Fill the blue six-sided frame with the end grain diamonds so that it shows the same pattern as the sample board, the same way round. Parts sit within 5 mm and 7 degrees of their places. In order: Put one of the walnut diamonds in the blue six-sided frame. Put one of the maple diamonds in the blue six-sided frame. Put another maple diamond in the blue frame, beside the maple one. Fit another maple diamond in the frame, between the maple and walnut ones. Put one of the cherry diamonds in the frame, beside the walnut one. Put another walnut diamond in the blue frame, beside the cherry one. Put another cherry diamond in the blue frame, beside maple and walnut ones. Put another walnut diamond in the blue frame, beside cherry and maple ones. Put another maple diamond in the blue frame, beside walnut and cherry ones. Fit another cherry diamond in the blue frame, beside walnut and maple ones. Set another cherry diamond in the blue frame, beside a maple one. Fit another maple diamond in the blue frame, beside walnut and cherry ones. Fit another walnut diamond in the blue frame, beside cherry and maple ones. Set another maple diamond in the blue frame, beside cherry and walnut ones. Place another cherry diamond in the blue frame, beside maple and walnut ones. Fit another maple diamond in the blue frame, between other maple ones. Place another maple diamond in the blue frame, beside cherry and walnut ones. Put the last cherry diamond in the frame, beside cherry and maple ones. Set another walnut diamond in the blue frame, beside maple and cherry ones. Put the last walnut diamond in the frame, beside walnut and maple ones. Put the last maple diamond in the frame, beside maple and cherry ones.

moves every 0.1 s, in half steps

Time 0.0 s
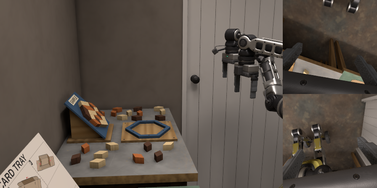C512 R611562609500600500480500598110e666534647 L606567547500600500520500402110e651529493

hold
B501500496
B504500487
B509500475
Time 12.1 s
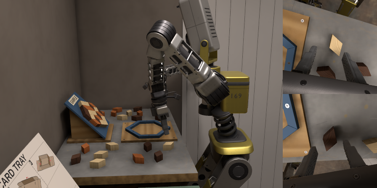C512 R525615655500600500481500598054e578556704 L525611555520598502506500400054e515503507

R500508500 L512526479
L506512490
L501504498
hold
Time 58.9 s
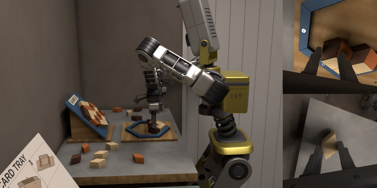C512 R526620702499600500554500416032e597552701 L512617595502600500500500600035e505517538

R498450490500490500500 L471474482500512502519
R495452481500478500500 L460482477501518504500
R490464467500470498500 L448490469499522504500
R487478452500468498500 L440494465499522504500
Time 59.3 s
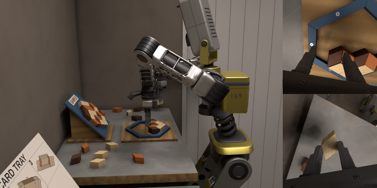C512 R525610698500600500566500425032e597552701 L503612590499600500513500599054e504517530

R484488440500466500500 L436496464501524506500
R482492432500466500500 L436496464501524506500
R482494430498466500500 L434496464501524506500
R480494431498466500500 L434498464501524506500
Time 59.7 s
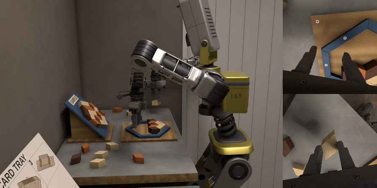C512 R521607683500600500583500445032e591553702 L489611582495600502531500595054e501520520

R479496429500466500500 L436500462501524506500
R481498428500466500500 L436500464501524504500
R481498428500466500500 L436500464503524503500
R481498428500466498500 L436500464503524505500
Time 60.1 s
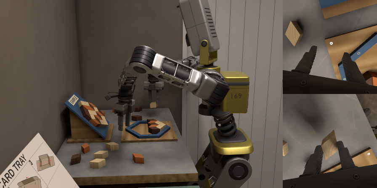C512 R516607668500600500595500469032e579555704 L474611574493600505549499587054e499524510

R481500428500466498500 L434502464501524506500
R482502430498466500500e431504495 L434504464501524506500
R480502431498466500500e428500490 L436504464503524503500
R481502428500466500500 L436504464503524503500
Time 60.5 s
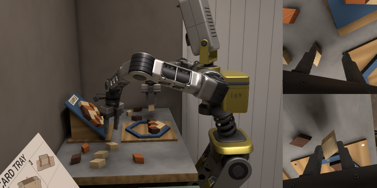C512 R512607652500600500600500495032e563557703 L460612566490599508564500577054e498530504

R481504428500466500500 L436506464503524505500
R481504428498466500500 L437506465505524505500
R482506430498466500500 L438506465505524503500
R482508430500466500500 L438508465503524503500
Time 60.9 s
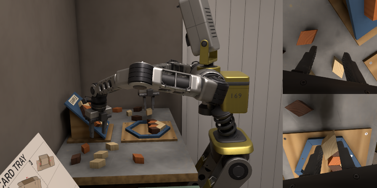C512 R507608636501600500598500522032e545559697 L445613558490599513577499564054e497537499

R484508438500466500500 L445508468503522505500
R486506450498466500500 L455508475503520503500
R489504463498470500500 L467506481502516501500
R493504477500476500500 L479502490502512501500
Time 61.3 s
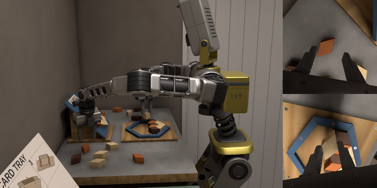C512 R504609624501600500589500546032e533560690 L435615553491598517586499551054e495544500

R497502488500486500500 L488500494
hold
R500500498
hold
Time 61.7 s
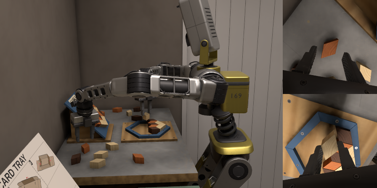C512 R504610623501600500586500551032e532561689 L434615552490598518587499549054e495544500

R500500500
R500504502 L500502500
R499512502500498502500 L500506500500500502500
R498520500 L500514500
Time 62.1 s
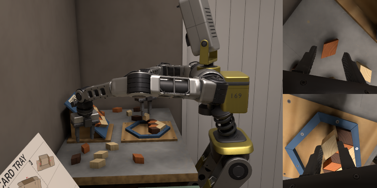C512 R503611623500600500586500551032e532561689 L434615552490598518587500549054e495544500

R498526500e502506501 L500520500
R500528500e502506501 L500522502
R504526501e505506505 L500524502
R509520502 L500522500
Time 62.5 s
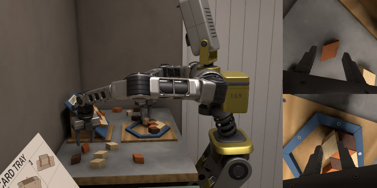C512 R504617623500600500586500552032e533563689 L434620552490598518587500549054e495547500

R509512504 L500514498
R507506503 L500508498
hold
hold
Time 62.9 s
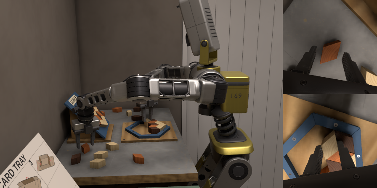C512 R505619624500600500586500552032e534564690 L434623552490598518587500549054e494548500

hold
R500500500500500500510 L500498500500498500475
R500500500500500500503
L500500500
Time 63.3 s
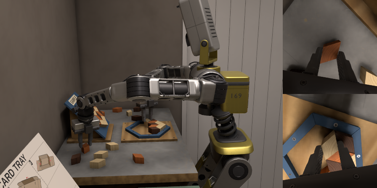C512 R505619624500600500586500552032e534564690 L434622552489598518587500550032e494548500

hold
R498496500 L500496500
R499490502 L500488500
R494480510500496500500 L500472502e502478501
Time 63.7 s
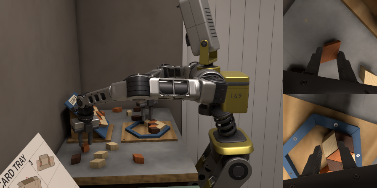C512 R505618624500600500586500552035e534563690 L434621552489598518587500550032e495547500

R487472522502494500500 L505456503500502500500
R477474540502490501519 L516448509500506500500
R466482557505486503500 L532450513500512500500
R457488572505482503500 L551458525500520500500
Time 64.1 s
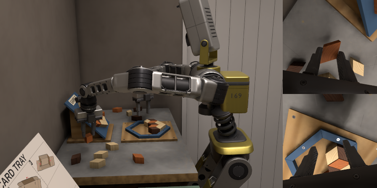C512 R499612634499600502580500560054e538560693 L439610554490598519590500544032e496540498

R450492584505480503500 L572474535500528500500
R445496589505482505500 L585486540500532500500
R445496591505482505500 L591492540500534498500
R445498591505480505500 L592494542500536498500
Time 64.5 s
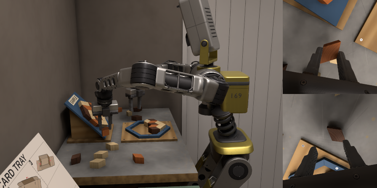C512 R487611654495600505571500571054e545559697 L458607563495598520598501520032e499535494

R443500589506480507500 L592496542500536498500e506482501
R445502589506480507500 L594498542500534500500e505480505
R445504591505480505500 L594500542500534500500e500486510
R443506591505480505500 L592500542501536498500e497492515
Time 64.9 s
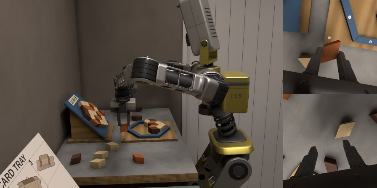C512 R475611675490599507559500581054e547559698 L479606572500598521600501493032e500531494

R443508589506480507500 L592504542501536498500
R444508587504480507500 L594506542500534498500
R446508584504480507500 L594506542500534500500
R450510575503482505500 L587508539500534500500
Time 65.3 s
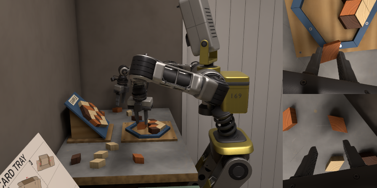C512 R464613692485599508548500588054e544560696 L498607580506598520595501470032e499530501

R459510563503484505500 L576510536500530498500
R470508546503488505500 L559508525500522498500
R480506527503492503500 L539504518502514500500e497494523
R489502513 L521504510502508500500
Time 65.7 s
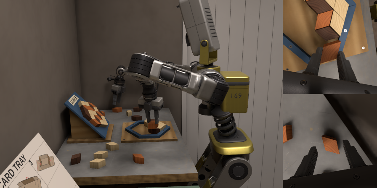C512 R457615704482598508539500592054e540560694 L511609586509598519588501453032e497529509

R495502503500498502500 L509502502
L502500500
hold
hold
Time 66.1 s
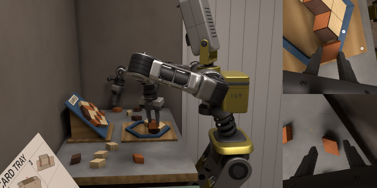C512 R457615704481598508539500592054e539560694 L512609586510598519588500452032e497529509

R498502500 L500508498498500500500
R498504499 L501516496
R500510498500498500500 L501522498
R500516498 L500522500
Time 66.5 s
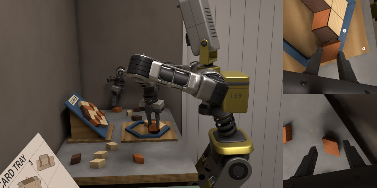C512 R457617704481598508538500593054e539561694 L512613586510598518588500452032e496530510

R500518500 L499516504
R500520500 L500512508
R500518500 L500516508
R500516500 L499520504
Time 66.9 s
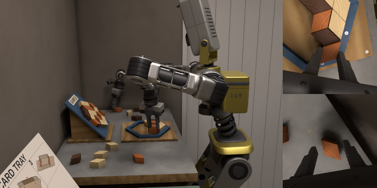C512 R457621704481598508538500593054e539562694 L512616587510598518588500452032e496533512

R500512500 L500520500
R500508500 L502518500
L504510499
L502502500
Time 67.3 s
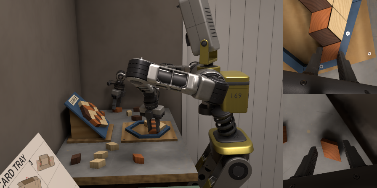C512 R457622704481598508538500593054e539563693 L513619587510598518588500452032e495534513

hold
hold
R500500500500500502475 L500500500500502500508
hold
R500500500500500500500
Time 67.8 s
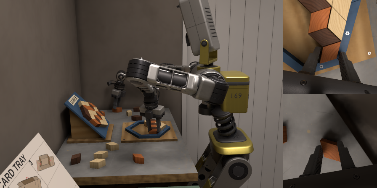C512 R457622704480598508538500593031e539563694 L513619587510598518587500451040e495534513

R500500500
R500496500 L498496500
R500488500 L498490499
R501472498 L494482491498500500500
R503456495 L485472479
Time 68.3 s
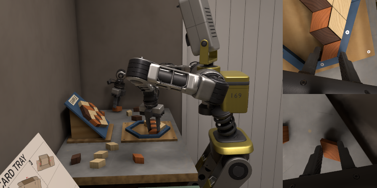C512 R457619703481598508538500593032e540562694 L512617586510598517587500451040e495533512

R507450486500498500500 L471472464496502501515
R516450470500494500500 L459482448497506503500
R525460449500492500500 L448490434495506503500
R537474430500490500500 L439492422495506503500e520498438
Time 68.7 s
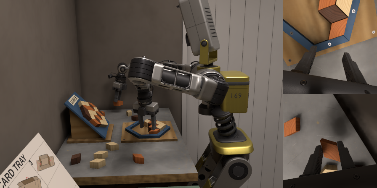C512 R460609697480598507534500594032e543559696 L503613575509599514586500449055e498532500

R543486418500486500500e530490516 L433494417495506503500
R545492411500486498500e523490511 L433496417495506503500
R547496409498486499500 L432500417493506504500
R547496409498486499500 L432500417493508504500
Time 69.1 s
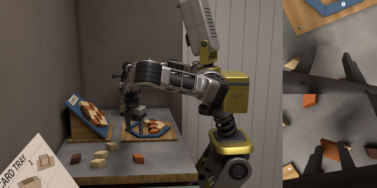C512 R470606677479598506524500597032e549557699 L488612557507599510583500444055e503533486

R547500409500486498500 L433502417493508504500
R547502409500486498500 L433504417495506503500
R547502409498486499500 L433506417495506503500
R547504409498486500500 L433506417493506506500e513506478
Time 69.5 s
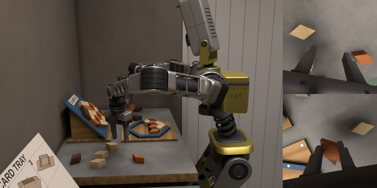C512 R480606657479598503514500599032e549557699 L472612538505600506580500440055e507537477

R547506409500486500500 L433508417493506506500e510506483
R547508409500486498500 L434508419495506505500e507512486
R544510414498486499500 L442510427495506503500
R540510425498488499500 L451508440495506503500
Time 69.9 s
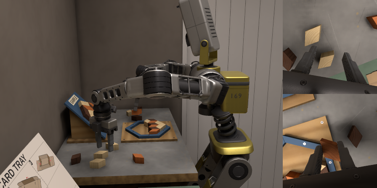C512 R490608637479598501503500600032e543558696 L458614521502600502577500436055e509539474

R532508441500490498500 L463506457497504503500
R520506461500494500500 L477504472497502503500
R510504479500496500500 L489504486
hold
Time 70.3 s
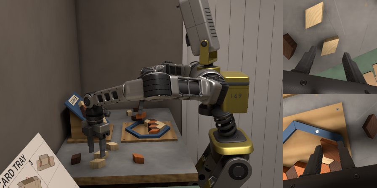C512 R495609628479598500498500600032e538560693 L452615514500600499576499435055e508541474

L498500500
R500500500
hold
R500502500
R498510500e500496500 L500504502502502501500
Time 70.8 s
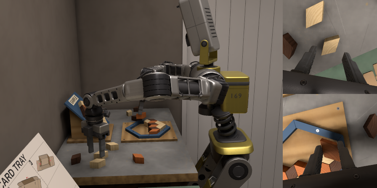C512 R495610628479598500498500600032e538560693 L452616514500600499576500435055e508541474

R496518501500502500500 L500508502
R498520500 L502514501
R501520498 L502516501
R505514497 L500518500
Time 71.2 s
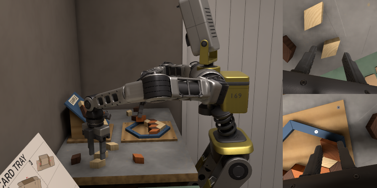C512 R495614627479598500499500600032e537560693 L452619514500600500575501434055e508542474

R507512496 L500518500
R504518499 L500518500
R502522500 L500514500500502500500
R502520501 L500510500
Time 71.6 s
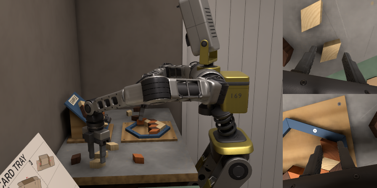C512 R496617627479598500499500600032e538562693 L452622514500600500575500434055e508544474

R502514501
L500502500
hold
hold
hold
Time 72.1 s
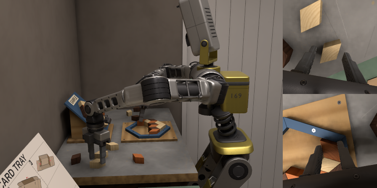C512 R496619627479598500499500600032e538563693 L452623514500600500575500433055e508544474

R500500500500500500508 L500500500500500500474
hold
hold
hold
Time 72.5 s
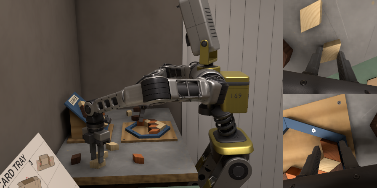C512 R496619627479598500499500600040e538563693 L452623514500600500575500433032e508544474

R500496500 L500494500
R500490502 L500486500
R499480504500502498500 L500472502500498500500
R497472507500506498500 L503458503500496500500
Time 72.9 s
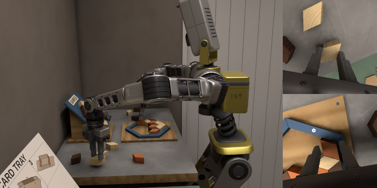C512 R496616628480598500500500600040e538562693 L452618515500600500575501434032e508543474

R497476513500510498515 L507450511500490500500
R496484519499514496500 L516452523500480498500e505468505
R495492524499516494500 L526462541500472498500
R494496528501518494500 L536476557500466500500
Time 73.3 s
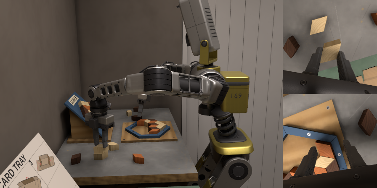C512 R495613633483599501511501599055e540560694 L457609521500600500585500448032e509537474

R495498530501518494500 L545486572500466500500
R495498530499518494500 L554490582500466500500
R495498530499520494500 L557492587500466500500
R495500530499520494500 L557494587500464500500e481476543
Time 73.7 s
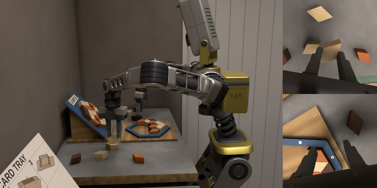C512 R494612639488599503525500597055e543560696 L469607540499600499596500472032e507532480

R493502530499518494500 L555496586502464500500e481474550
R495502530499518494500 L557498585501466498500e480476556
R494502528499518496500 L557500587502466500500
R494502528499518496500 L557502587500464500500
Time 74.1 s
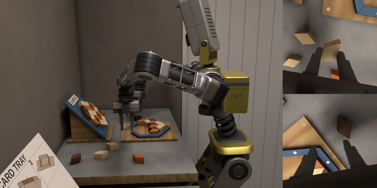C512 R493613645492600503537500593055e545560697 L480606556500600500600500495032e503527492

R495504530499518494500 L555502588500464500500
R495506530497518495500 L555504588502466500500
R494506528497518495500 L555506586502466500500
R494506528497518495500 L556508581500466500500e495484585
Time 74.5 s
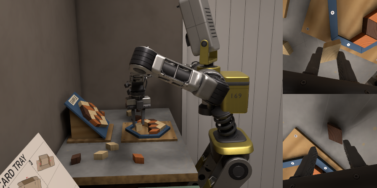C512 R491614652497600501551500586055e548560698 L495608578500600499597500525032e499524510

R494506526497518497500 L548508575500464500500e501486582
R495506522499516496500 L540508565502464500500e503492567
R497504513499512496500 L529506547502470500500e505494548
R497504507500508498500 L519502528500478500500
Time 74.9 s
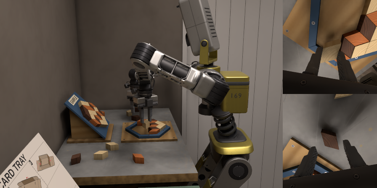C512 R490615656500600500560500580055e549560699 L503609590500600500589500546032e500521525

R499502504 L511502514500486500500
L503502505
hold
hold
hold
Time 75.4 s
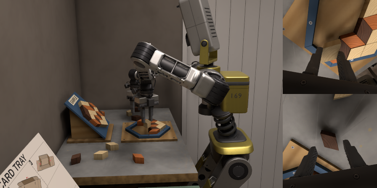C512 R490615657500600500561500579055e549560699 L504609592500600500586500552032e501521528

R500504500 L500506498
R500508500498498500500 L500516498498502499500
R502516500 L500524498
R502522500500498500500 L500528500
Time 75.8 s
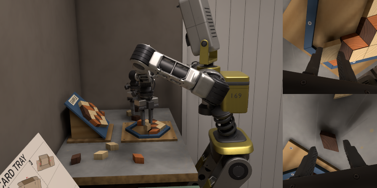C512 R490617657500600499561501580055e549560699 L504613591501600499586500551032e500523529

R500524500 L504528501
R500522500 L506524501
R500518500 L508518500
R500510500 L508512500
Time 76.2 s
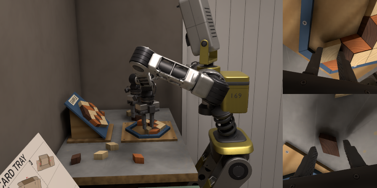C512 R490622657500600499560500580055e549562699 L505618591501600499586500551032e499525531

R500504500
R500502500
hold
hold
R500500500500500500474 L502500500500500500510
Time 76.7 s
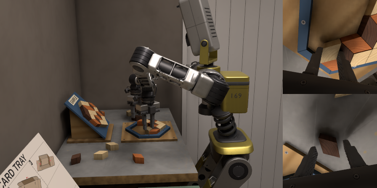C512 R490623657500600500560500580055e549562699 L506619591501600499586500551032e499526531

L502500500500500500503
L500500500
hold
R500498500
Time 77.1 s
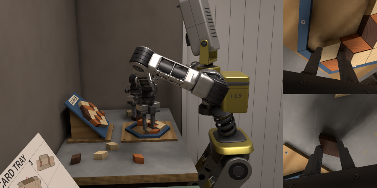C512 R490623657500600500560500580032e549562699 L506619591501600499586500551035e499525531

R500490500 L500494498
R500480500 L495484495
R501466498 L485474487500498500500
R501452494500502500500 L472468476502496500519
